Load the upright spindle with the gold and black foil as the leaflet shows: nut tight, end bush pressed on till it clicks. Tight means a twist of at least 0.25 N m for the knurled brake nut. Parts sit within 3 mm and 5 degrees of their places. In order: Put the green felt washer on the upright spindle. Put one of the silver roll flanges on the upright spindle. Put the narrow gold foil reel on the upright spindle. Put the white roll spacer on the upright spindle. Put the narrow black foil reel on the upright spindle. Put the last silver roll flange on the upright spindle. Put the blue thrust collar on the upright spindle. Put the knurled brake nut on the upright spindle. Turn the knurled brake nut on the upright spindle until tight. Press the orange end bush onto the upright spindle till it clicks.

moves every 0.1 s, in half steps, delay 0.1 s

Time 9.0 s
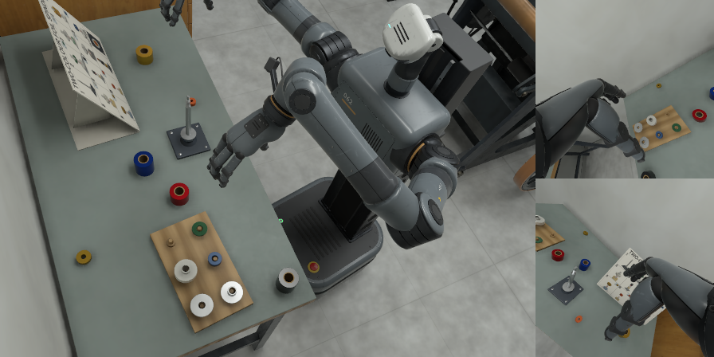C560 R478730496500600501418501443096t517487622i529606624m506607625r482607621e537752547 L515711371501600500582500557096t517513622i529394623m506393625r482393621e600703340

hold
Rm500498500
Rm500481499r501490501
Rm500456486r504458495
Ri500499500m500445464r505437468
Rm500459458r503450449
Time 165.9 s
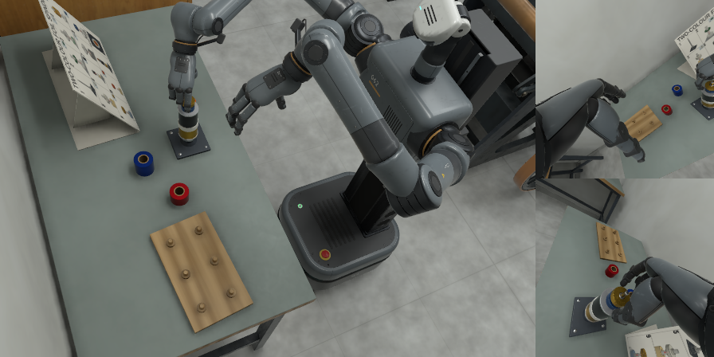C560 R479772455499600500500500400029t516514623i526577625m506544575r487540567e540720540 L523711402500600499590500543096t517513622i529394623m506393625r482393621e602703357

R503500495502400499500t500506500i499495500
R505500496502416499500t500511500i499489500e464514415
R503500497502442499500t500512500i499488500
R502500499502472499500t500510500i499495500
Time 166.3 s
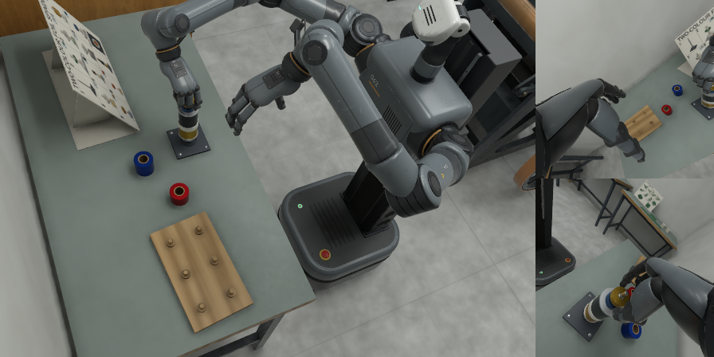C560 R479772454499600499566500425022t516519623i526572625m506544575r487540567e530726523 L523711402501600499590500543096t517513622i529394623m506393625r482393621e602702357

R503500500t501502499i500497499
Rt501508498i499491497m500500497r500500498
Rt502513497i499485496r500500497
R500500500500516500500t502515497i499486496m500500497r500500497
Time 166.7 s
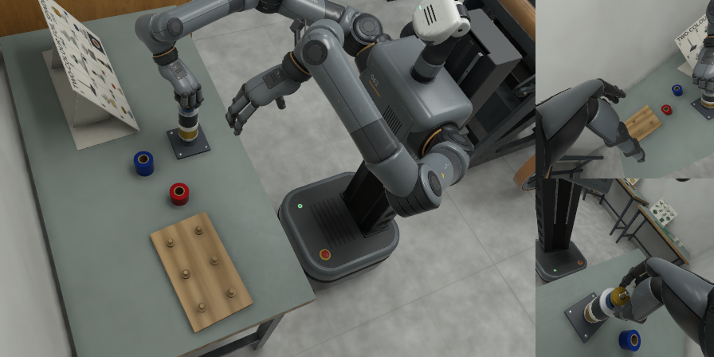C560 R480772454500600499575500434019t516521624i526570625m506544574r487540566e529726519 L523711402501600499590500543096t517513622i529394623m506393625r482393621e602702357

R498498501500544500500t502516497i499484496m500500497r500500497
R498498504500572500500i499485496m500500497r500500497
R498498504500592500500m500500497r500500497e541474585
R499498506499604498500m500500497r500500497
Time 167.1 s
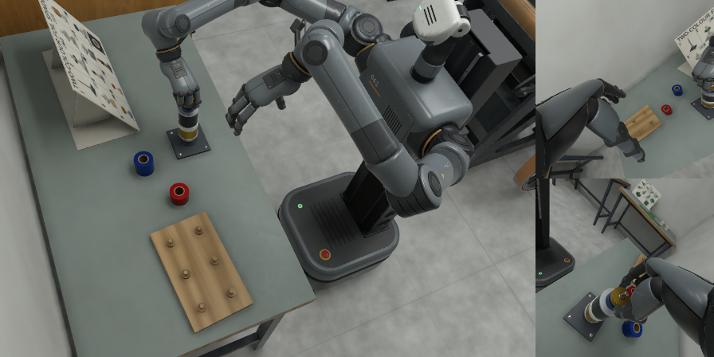C560 R479772454500600500552500415017t515522623i526569625m506544570r487540562e532725528 L523711402501600500590500543096t517513622i529394623m506393625r482393621e602702357

R499498506499608498500
R499500506498602501500m500500497r500501497
R502500506498594501500
R504498505497588500500
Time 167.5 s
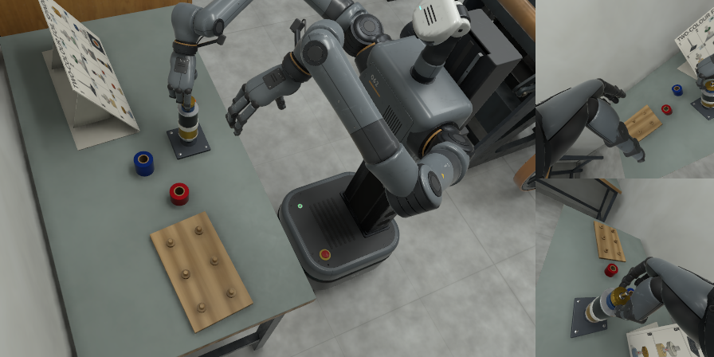C560 R479772455500600501478501402017t515523623i526569625m506544567r487540559e542719544 L523711402501600500590500543096t517513622i529394623m506393625r482393621e602702357

R503498503499586498500t505515496i499484495m500501498r500501499
R503500503500586500500e508490504
R505500503501590502500
R505498503503600500500
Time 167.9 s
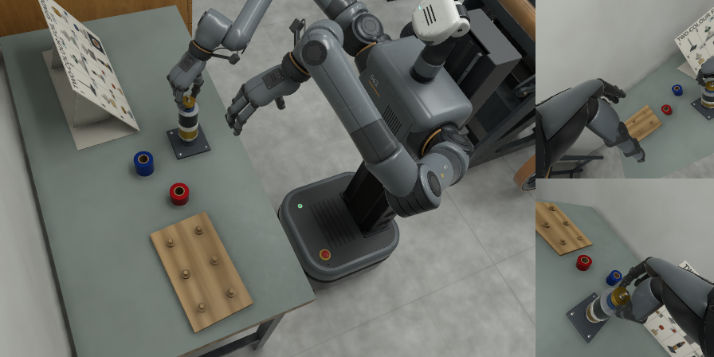C560 R479772455501600500424500435017t515523623i526570625m506545564r487542557e547717548 L522711402501600499590500543096t517513622i529394623m506393625r482393621e602703357

R504498502502606499500
R504498502503608500500
R504498502503610500500e454490424
R503498500503610500500
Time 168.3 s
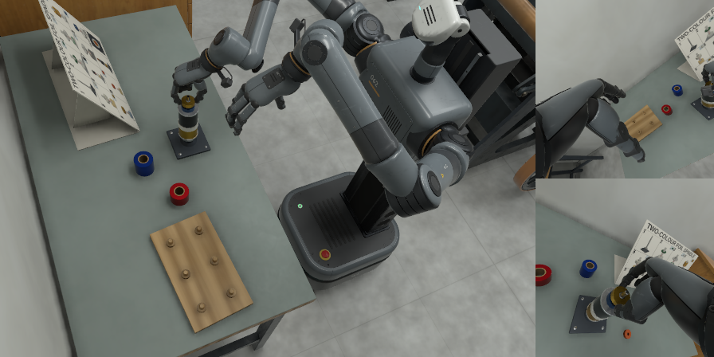C560 R480772456501600499400501495017t516524623i526570625m506545564r487542557e541717540 L523711402501600499590500543096t517513622i529394623m506393625r482393621e602703357

R504498499503600500500t501507499i499491498
R503496500504586499500t500501500i500501500e471498423
R503496500503560497500t500499500i500501500
R503498500503528500500i500502500
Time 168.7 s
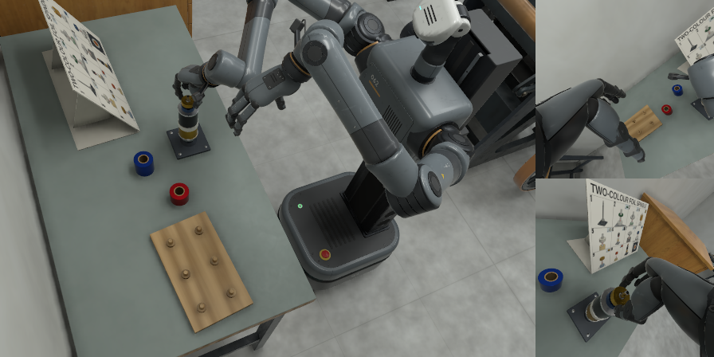C560 R481772456500600499429501570019t516522623i526570625m506545564r487542557e533716524 L523711402501600499590500543096t517513622i529394623m506393625r482393621e602702357

Rt500499500i500502500
Rt500498500i500503500
Rt501494500i501506500m500499504r500499504
Ri500504500m500499507r500499505
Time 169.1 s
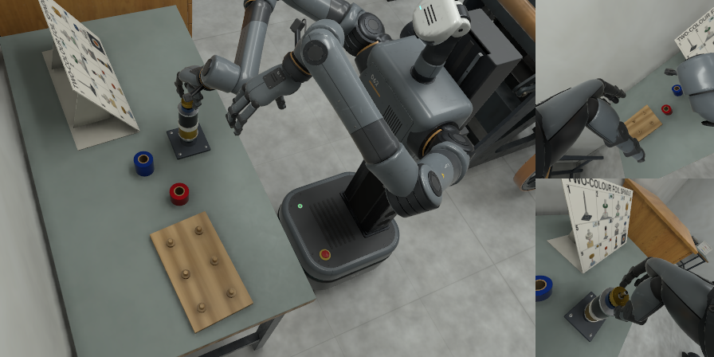C560 R481771456499600500438500579022t515520623i526573625m506545564r487542557e532716520 L523711402501600499590500543096t517513622i529394623m506393625r482393621e602702357

R500500500500480500500m500499507r500498506
R498500501500450500500m500500506r500499505
R498500504500424500500m500500504r500500504e525496562
R497500503499404498500m500500503
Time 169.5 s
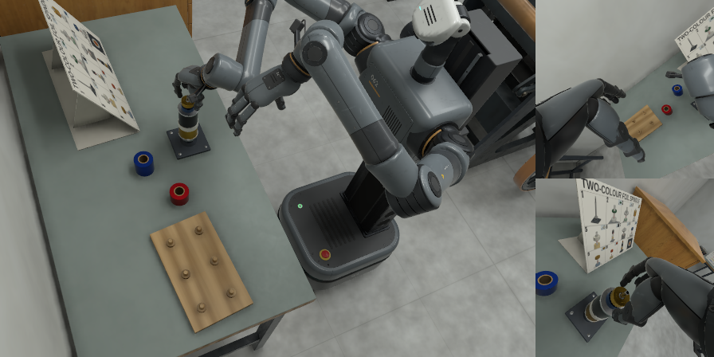C560 R481772456500600500426500567029t516515623i526577625m506543572r487540564e533716524 L523711401501600500590500543096t517513622i529394623m506393625r482393621e602702357

R498498501497394500500r500500502
R498500501498392501500r500500501
R497500500498392501500
R496500498498392501500e538500549
